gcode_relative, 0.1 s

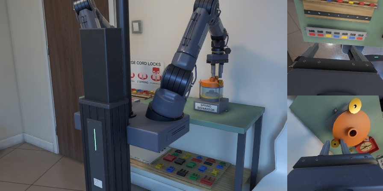R 519 -195 172, 0 0 -100, -86 50 0, 35. L 332 415 197, 0 0 -100, 0 -100 0, 110. Base. Camera -914 -741 442, 78 57 -24, 58 -81 -2

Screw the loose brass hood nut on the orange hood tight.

T1 G91 G1 X0.0 Y0.0 Z0.0 A0.0 B0.0 C3.9 S35.1
